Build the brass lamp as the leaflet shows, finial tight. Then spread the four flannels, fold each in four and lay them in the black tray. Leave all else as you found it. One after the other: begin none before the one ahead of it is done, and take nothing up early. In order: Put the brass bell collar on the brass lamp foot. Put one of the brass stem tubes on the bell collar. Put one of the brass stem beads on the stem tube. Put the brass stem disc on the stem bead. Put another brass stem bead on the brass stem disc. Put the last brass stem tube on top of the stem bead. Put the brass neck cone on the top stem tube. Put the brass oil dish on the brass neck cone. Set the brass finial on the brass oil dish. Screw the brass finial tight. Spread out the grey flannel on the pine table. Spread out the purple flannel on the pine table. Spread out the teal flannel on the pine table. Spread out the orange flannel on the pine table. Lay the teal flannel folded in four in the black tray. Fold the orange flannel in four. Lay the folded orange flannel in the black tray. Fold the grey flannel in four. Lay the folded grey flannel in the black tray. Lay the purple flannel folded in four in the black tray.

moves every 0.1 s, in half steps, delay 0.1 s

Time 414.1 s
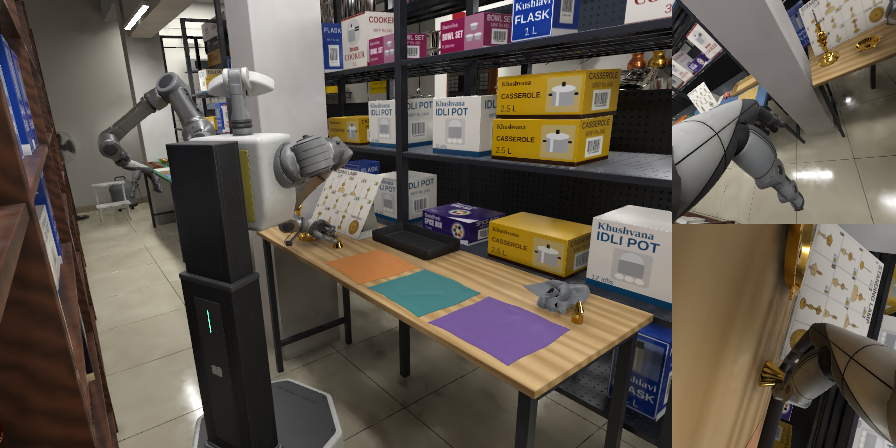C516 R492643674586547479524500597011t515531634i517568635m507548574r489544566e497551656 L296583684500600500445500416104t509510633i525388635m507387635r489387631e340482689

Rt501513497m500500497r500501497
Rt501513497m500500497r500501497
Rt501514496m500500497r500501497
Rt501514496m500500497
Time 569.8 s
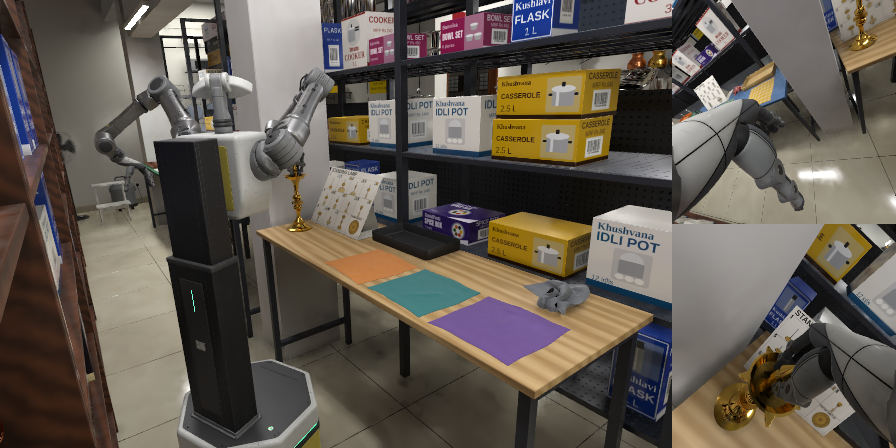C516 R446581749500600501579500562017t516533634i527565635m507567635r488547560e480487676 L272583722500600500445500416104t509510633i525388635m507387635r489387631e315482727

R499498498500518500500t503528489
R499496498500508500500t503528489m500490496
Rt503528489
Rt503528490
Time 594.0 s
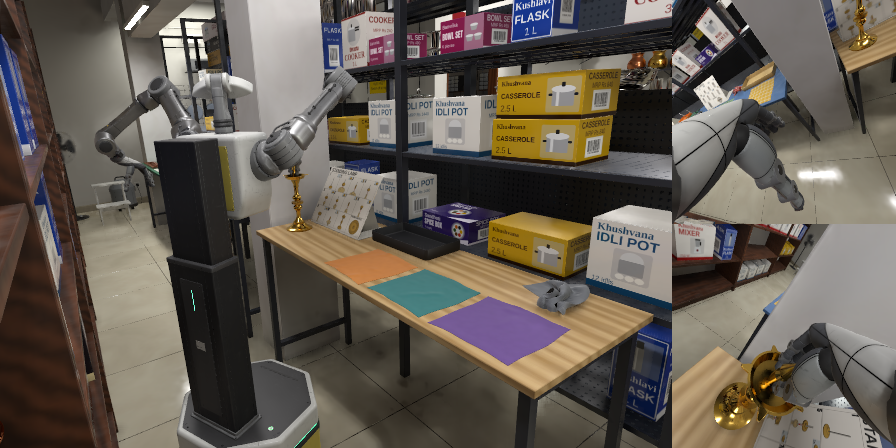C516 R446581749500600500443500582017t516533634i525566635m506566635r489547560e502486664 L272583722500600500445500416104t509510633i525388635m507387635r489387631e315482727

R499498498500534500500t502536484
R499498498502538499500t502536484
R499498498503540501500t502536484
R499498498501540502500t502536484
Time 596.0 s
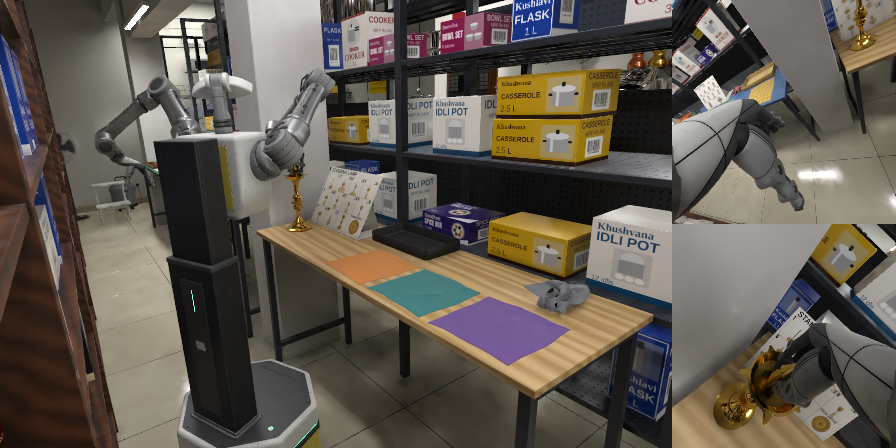C516 R446581749500600500576500565016t516533634i527566635m506566635r489547560e481487676 L272583722500600500445500416104t509510633i525388635m507387635r489387631e315482727

R500498500500524500500t500536483
R500496500500514500500t500536483
Rt500536483
Rt500536484
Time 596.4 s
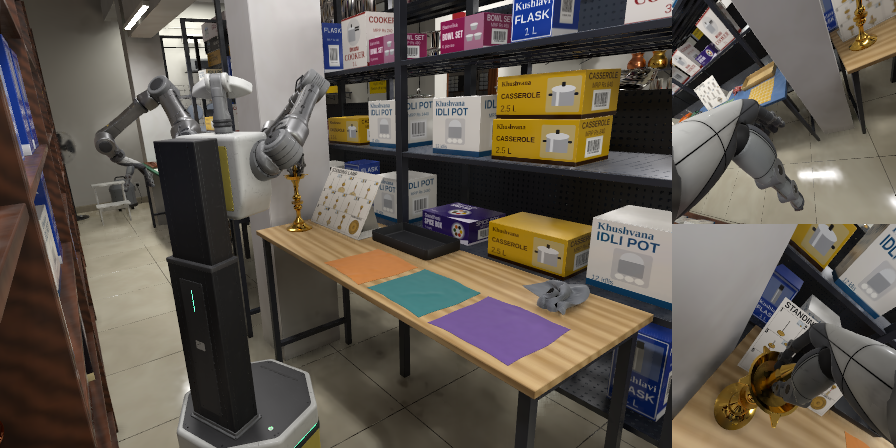C516 R446581749500600501585500553016t516533633i527566635m506566635r489547560e478488677 L272583722500600500445500416104t509510633i525388635m507387635r489387631e315482727

Rt500536484
Rt500531487i497486494m500486493
Rt499514496i499494498m500494498
Rt500499500i500501500m499500500
Rm500501500
R499498498i500501500
Rt500501500i500501500m500501500
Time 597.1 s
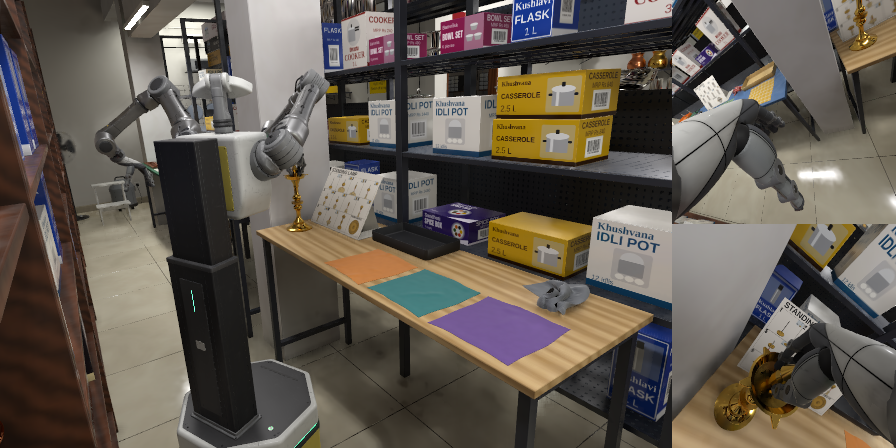C516 R446581750500600501585500553021t515531634i527567635m506568636r489547560e478487678 L272583723500600500445500416104t509510633i525388635m507387635r489387631e315482727

Rt500499499i500503500m500502499
Rt499495499i500506500m500506499r500499502
Rt499492499i499509500m501510499r500498505
Rt499494500m501508500r500499506
Rt500498501m501503500r500499506
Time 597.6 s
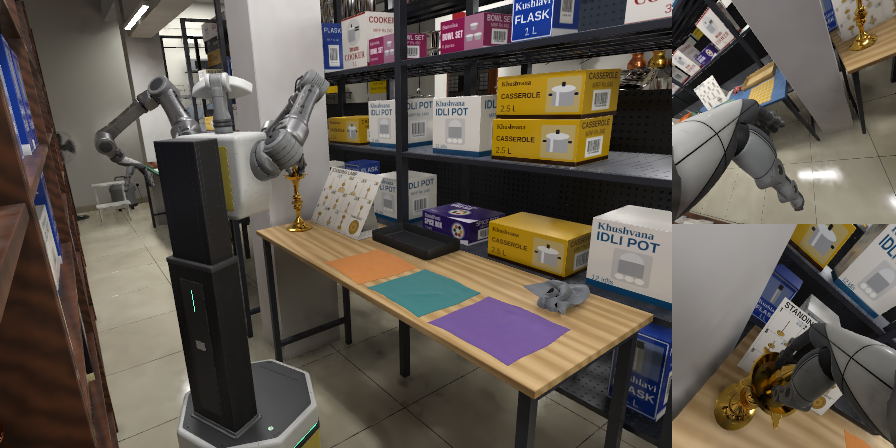C516 R446581750500600501585500553034t514525633i526574635m506576635r489545564e478488678 L272583723500600500445500416104t509510633i525388635m507387635r489387631e315482727

Rr500499505
Rm500499501r500498504
Rr500499503
hold
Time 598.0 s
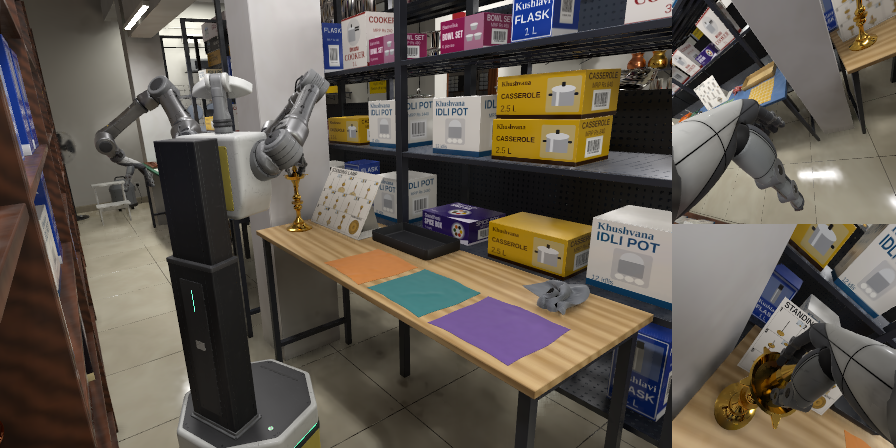C516 R446581750500600500585500553037t514524634i526577635m507577635r489543570e478488678 L272583723500600500445500416104t509510633i525388635m507387635r489387631e315482727

hold
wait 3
R501498497500490500500
R501498497500474500500e515496494
R500498496500456500500
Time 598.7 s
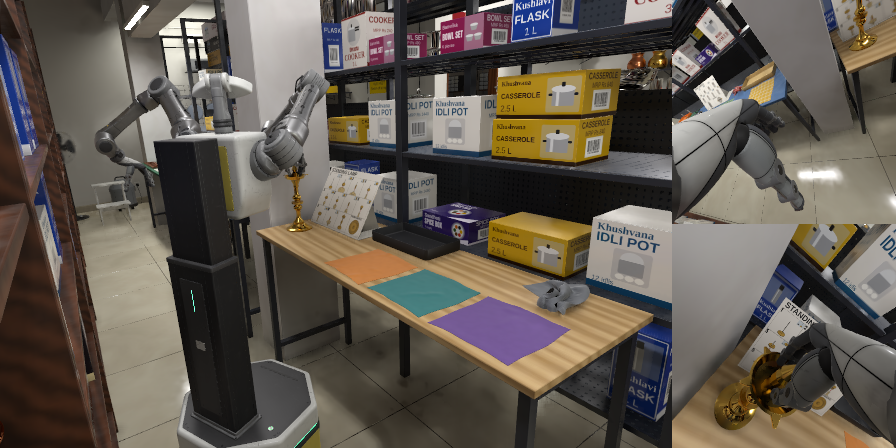C516 R446581750500600500582500557037t514524634i526577635m507577636r489543571e480487677 L272583723500600500445500416104t509510633i525388635m507387635r489387631e315482727

R500498496500440500500
R500500496501432502500
R503498497501430502500e565510474
R503498497501432502500
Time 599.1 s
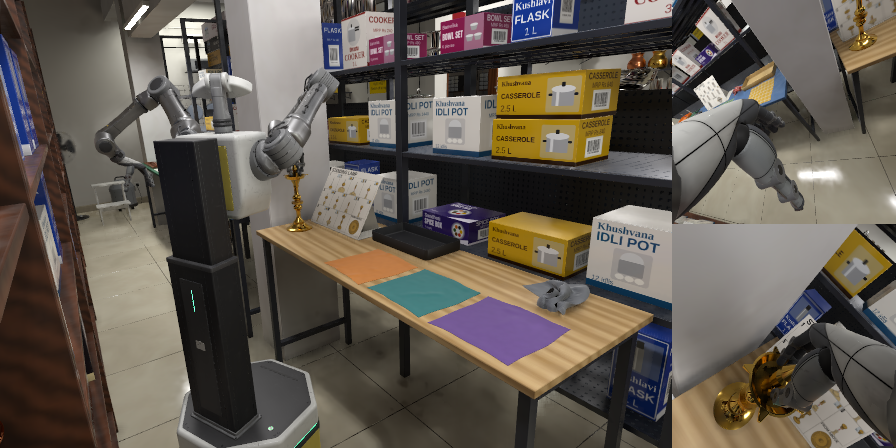C516 R445581749500600500548500587037t514524634i526577635m507577636r489543571e493488672 L272583722500600500445500416104t509510633i525388635m507387635r489387631e315482727

R499498496501432502500
R499498496501430502500e554518479
R501498497501430502500
R503498497501430502500
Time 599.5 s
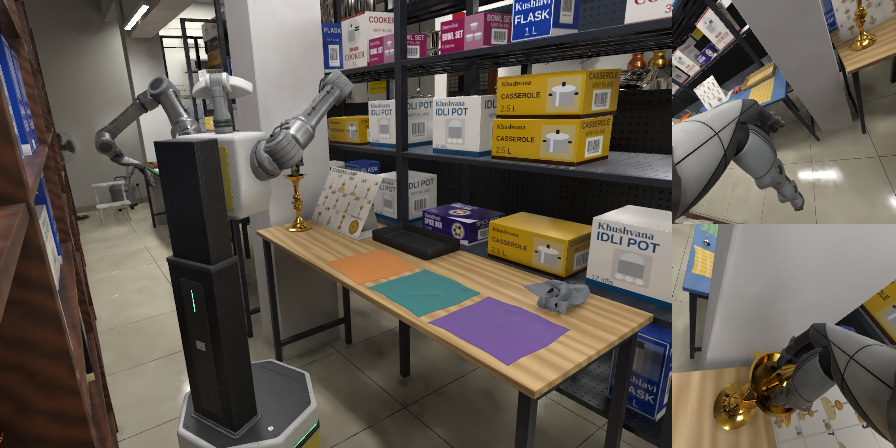C516 R445581749501600500498500600037t514524634i526577635m507577636r489543571e504491666 L272583723500600500445500416104t509510633i525388635m507387635r489387631e315482727

R502498495501432502500e502486488
R501496497501440502500e474468495
R499494498500450500500e464468501
R500496500500456500500e496506506
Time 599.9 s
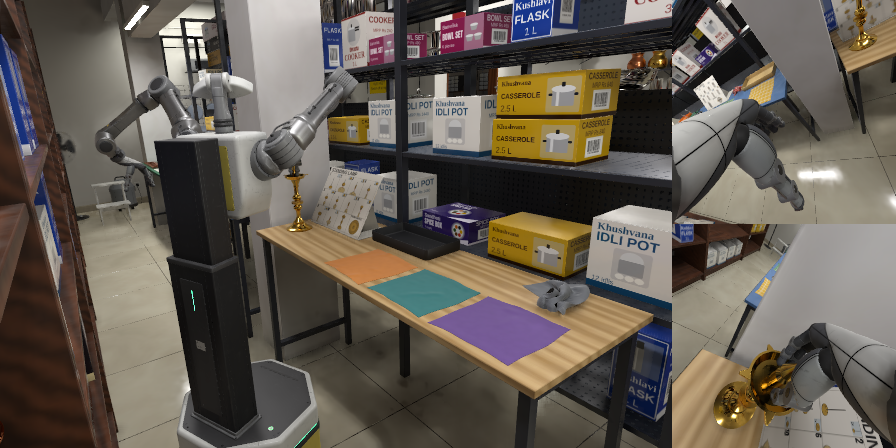C516 R446582749500600500452500588037t514524634i526577635m507577636r489543571e502486664 L272583723500600500445500416104t509510633i525388635m507387635r489387631e315482727

R499498498500450500500e563582512
R502500495500438500500
R509500494501442502500
R505498496500456500500
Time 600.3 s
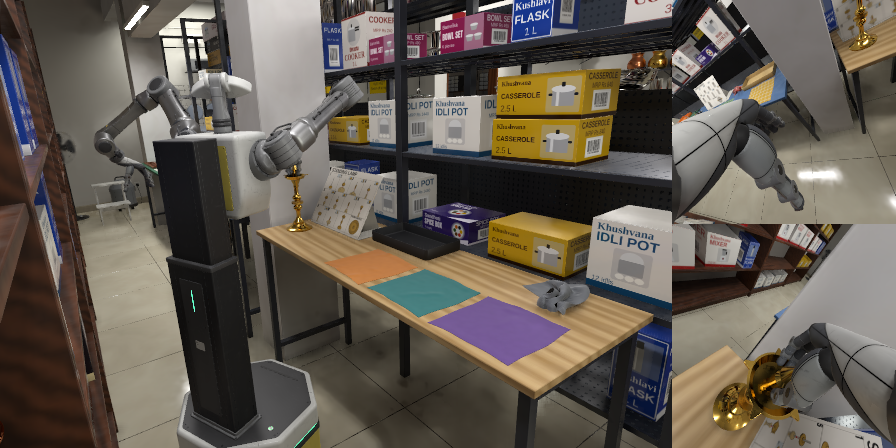C516 R446581750500600500421500562037t514524634i526577635m507577636r489543571e515505667 L272583723500600500445500416104t509510633i525388635m507387635r489387631e315482727

R498496494500472500500
hold
hold
hold
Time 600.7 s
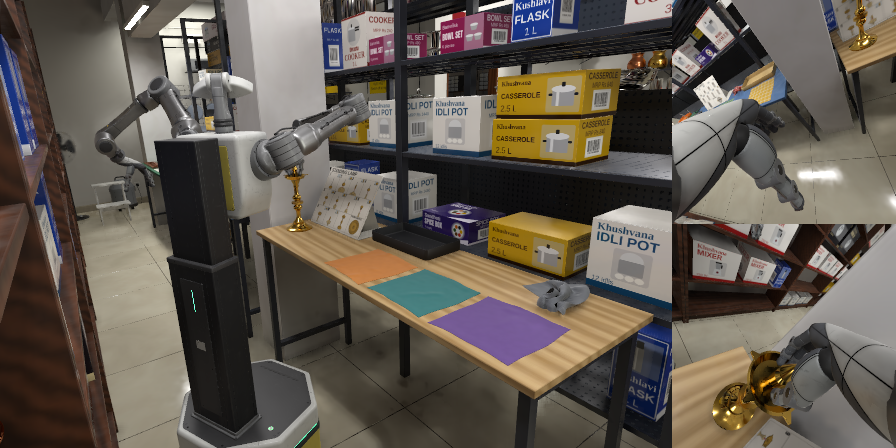C516 R446581749500600501412500548037t514524634i526577635m507577636r489543571e517511668 L271583723500600500445500416104t509510633i525388635m507387635r489387631e315482727

R504500499
hold
Rt500502500i500499500m500497499
Rt501504500i500496500m500494499
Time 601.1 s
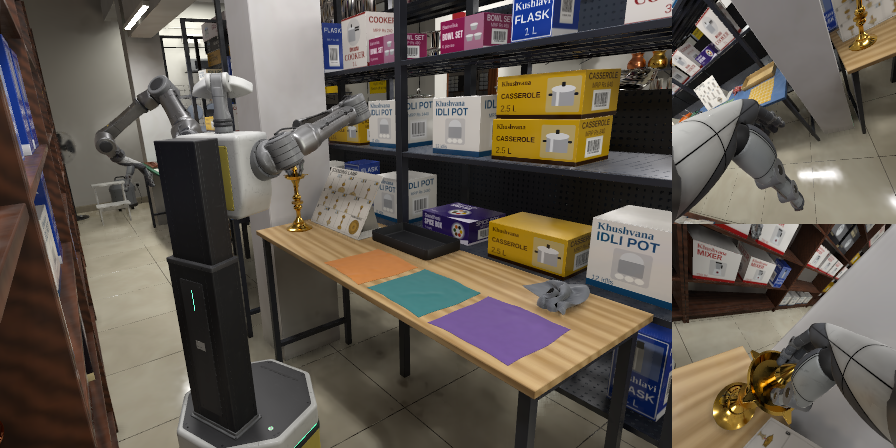C516 R446581749500600500412500548036t514524634i526577635m507577636r489543571e517511668 L272583723500600500445500416104t509510633i525388635m507387635r489387631e315482727

Rt501504500m500495500
Rt501504500i500496500m500496500
Rt501503500i500496500m500496500
Rt501503500i500496500m500495500
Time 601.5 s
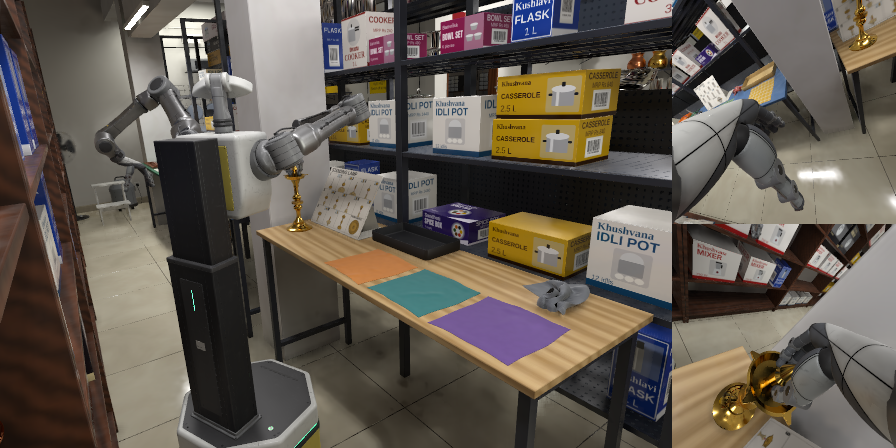C516 R446581749500600500412500548027t515529634i526572635m507571635r489543571e517511668 L272583723500600500445500416104t509510633i525388635m507387635r489387631e315482727

Rt500501500i500496500m500495500
Rt500499500i500496500m500495500
Ri500496500m500501500
Rt500499500i500496500
Rt500504500i499500500m500497499
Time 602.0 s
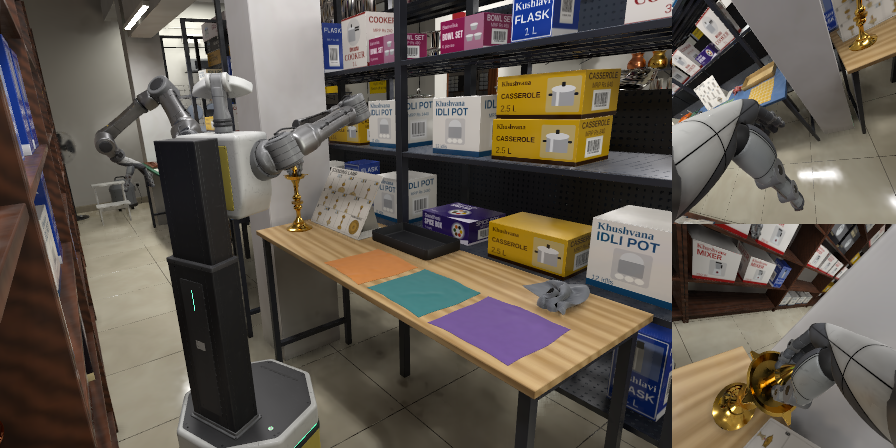C516 R446581750500600500412500548023t515528634i526567636m507568636r489543571e517511668 L272583723500600500445500416104t509510633i525388635m507387635r489387631e315482727

Rt502517496i498493498m499490497r500500498
Rt502523493i498490496m499488495r500500497
Rt502520494r500500497
Rt502523492i498488496m500488495r500500497
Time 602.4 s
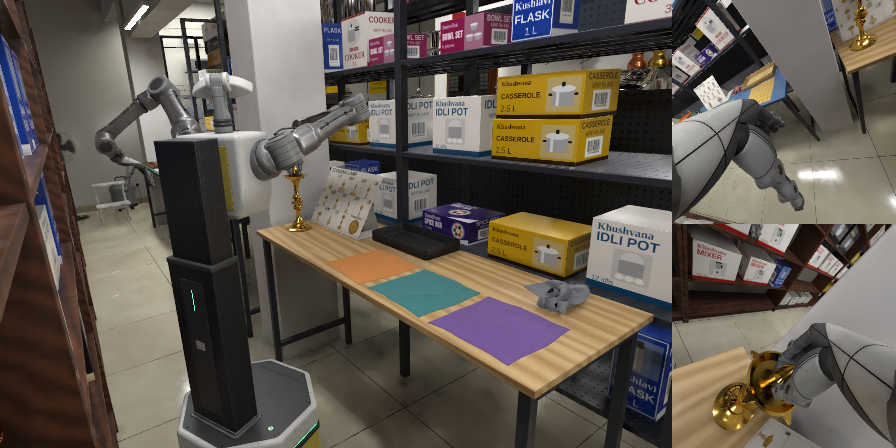C516 R446581750500600500412500548019t515531634i526566635m506566635r489544568e517511668 L272583723500600500445500416104t509510633i525388635m507387635r489387631e315482727

Rt502526490i498487495m500487494r500500497
Rt502527490i498486495r500500497
Rt502527490m499486494r500500497
Rt502528490r500501497
Rt502528489i497485494r500501497
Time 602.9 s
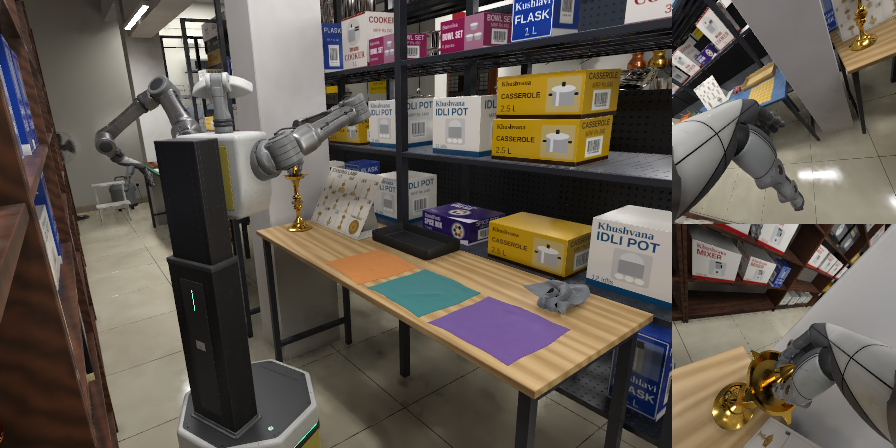C516 R446581750500600500412500548018t516532634i526566635m506565635r489544564e517511668 L272583723500600500445500416104t509510633i525388635m507387635r489387631e315482727

Rt502529488m500486493r500501497
Rt502530488m500485493r500501498
R500498496500502500500t502531488i497484494
R500496494500508500500t502533487i497483494m499484493r500502499
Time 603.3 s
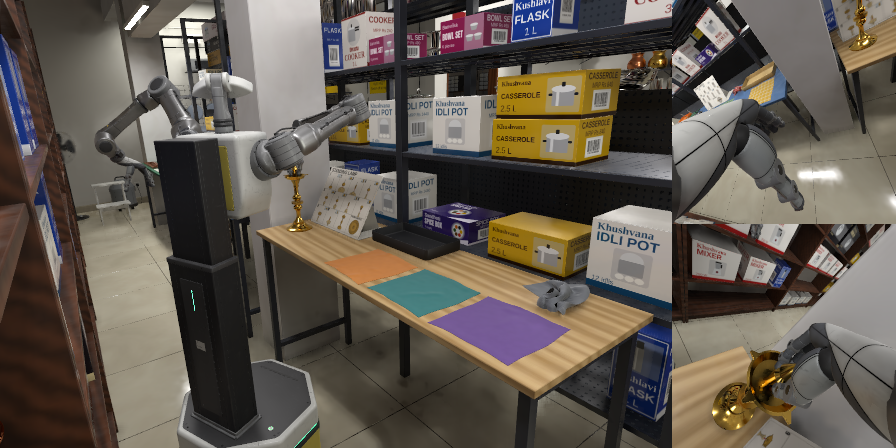C516 R446581750500600500412499548018t516532634i526566635m507565635r489545561e517511668 L272583723500600500445500416104t509510633i525388635m507387635r489387631e315482727

R500498494500516500500t503534486m499483492
R500498496500526500500t503536484i497482493m499482491
R499498496499532498500t503536484e474446495
R499498496499534498500t503536485
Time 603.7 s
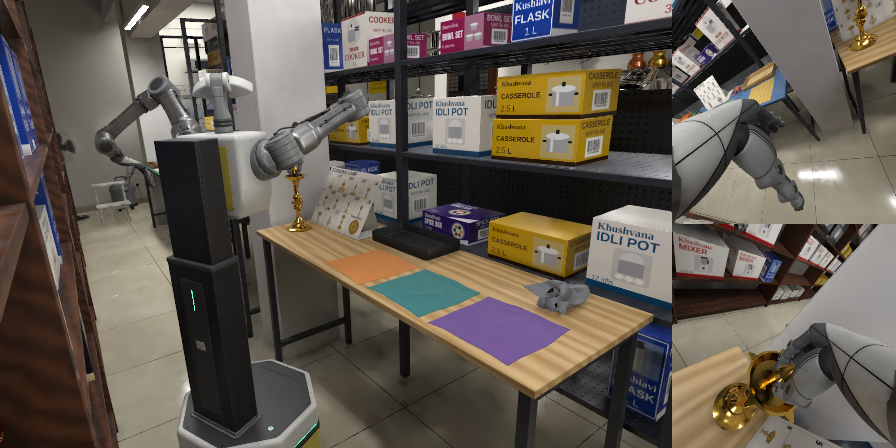C516 R446581750500600500421500561017t516532634i527565635m507566635r489547560e514503666 L272583723500600500445500416104t509510633i525388635m507387635r489387631e315482727

R499498496500534500500t503536484
R500498496500536500500t503536484i496484493e447430497
R500498496500534500500t503536484
R500498496500526500500t503536484
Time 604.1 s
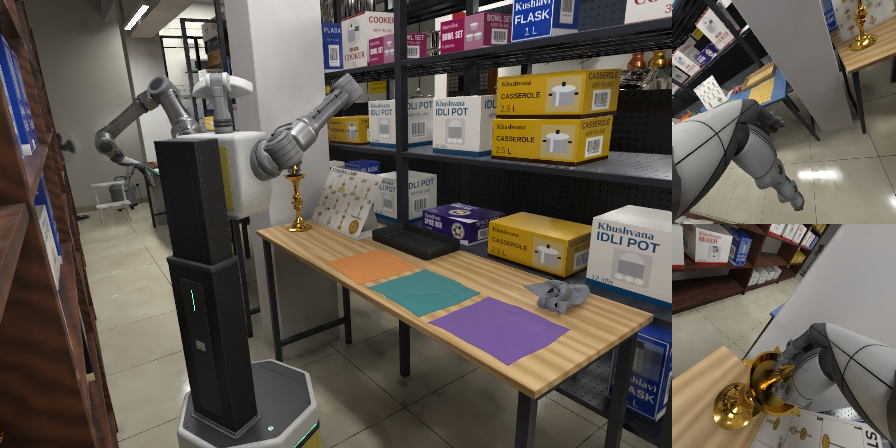C516 R446581750500600500439500579017t516532634i527565635m507566635r489547560e504488665 L272583723500600500445500416104t509510633i525388635m507387635r489387631e315482727

R500498496500518500500t503536484
Rt503536484
Rt503536484
Rt503536484
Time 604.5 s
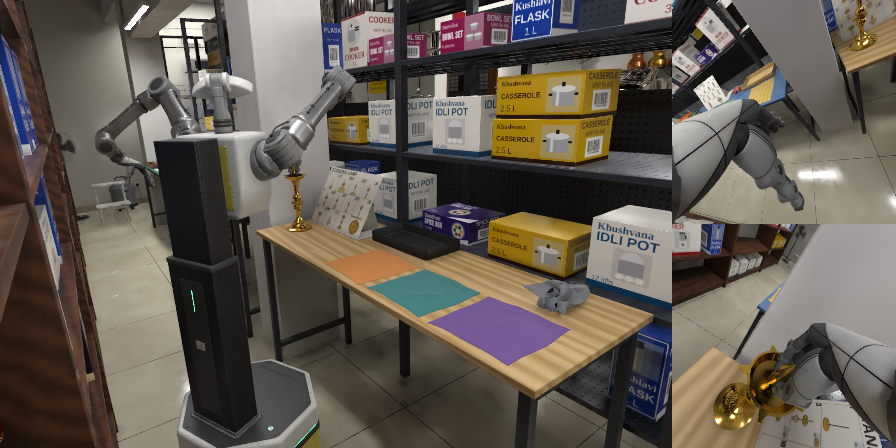C516 R446581749500600500447500585017t516532634i526565635m507566635r489547560e503487664 L272583723500600500445500416104t509510633i525388635m507387635r489387631e315482727

Rt503535484
R499498496500504500500t503536484
R499498496500512500500t503536484m498481490
R499498496500520500500t503536485
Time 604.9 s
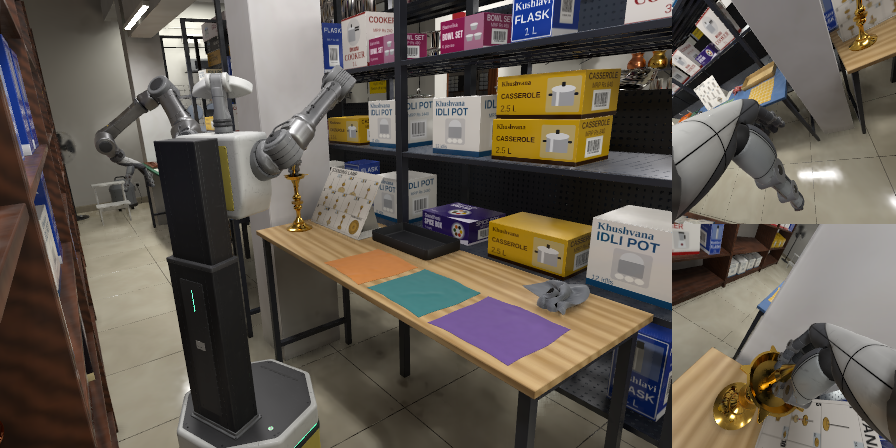C516 R446581750500600500449500586017t516532634i526565635m507566635r489547560e504487664 L272583723500600500445500416104t509510633i525388635m507387635r489387631e315482727

R500498496500532500500t503536485
R499496496500540500500t502535484m501483491
R499496496500542500500t502535484
R497498497500540500500t502535484i496483493
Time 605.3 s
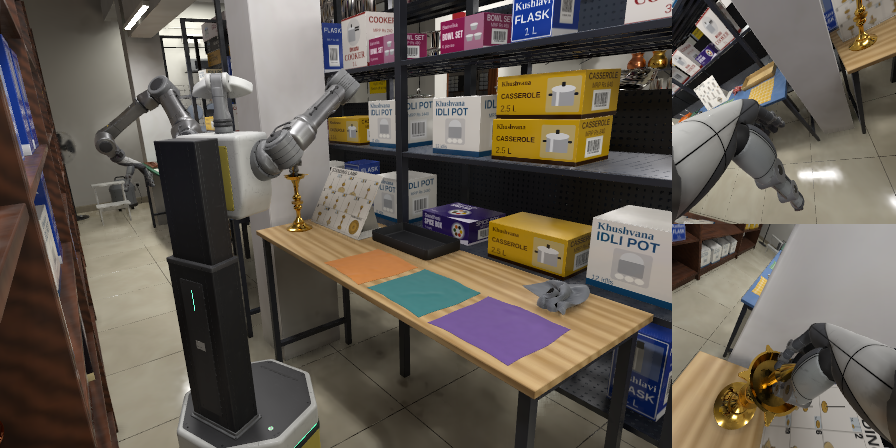C516 R446581749500600500472500596016t516532634i527565635m506564635r489547560e507491665 L272583723500600500445500416104t509510633i525388635m507387635r489387631e315482727

R497498497500542500500t502535484
R496496495500542500500t502536484
R497496497500542500500t502536484e470492516
R497498497500542500500t502535484
